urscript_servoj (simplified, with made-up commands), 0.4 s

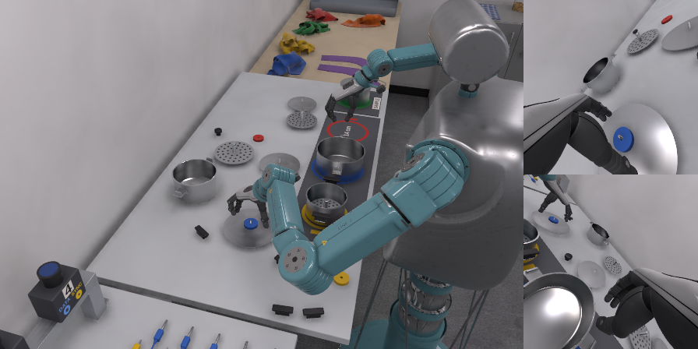R joints 76 79 -78 123 71 -51 22, 441 -298 1022, 0 0 -100, 89 45 0, 27, tips 15 25 124, 21 68 125, 4 68 125. L joints 43 37 -54 106 24 -74 50, 511 174 902, 0 0 -100, -100 8 0, 93, tips 15 8 124, 20 -100 126, 4 -100 125. Torso joints 361. Base. Camera -31 1001 1796, 42 -68 -60, -86 -52 0
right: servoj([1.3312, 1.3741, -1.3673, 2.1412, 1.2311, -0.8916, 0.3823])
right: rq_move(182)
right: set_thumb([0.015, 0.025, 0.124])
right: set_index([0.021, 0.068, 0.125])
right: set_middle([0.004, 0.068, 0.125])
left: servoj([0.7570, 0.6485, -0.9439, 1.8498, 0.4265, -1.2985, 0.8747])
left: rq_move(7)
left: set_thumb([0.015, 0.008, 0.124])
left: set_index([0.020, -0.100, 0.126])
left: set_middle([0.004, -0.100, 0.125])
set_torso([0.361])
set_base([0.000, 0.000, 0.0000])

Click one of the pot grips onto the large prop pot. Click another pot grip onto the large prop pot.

right: servoj([1.3841, 1.2804, -1.3940, 2.0671, 1.2187, -0.8916, 0.4050])
left: servoj([0.7860, 0.5936, -0.9185, 1.9240, 0.3219, -1.5346, 1.0810])
left: rq_move(110)
left: set_thumb([0.015, -0.013, 0.125])
left: set_index([0.021, -0.079, 0.125])
left: set_middle([0.004, -0.081, 0.125])
set_torso([0.362])
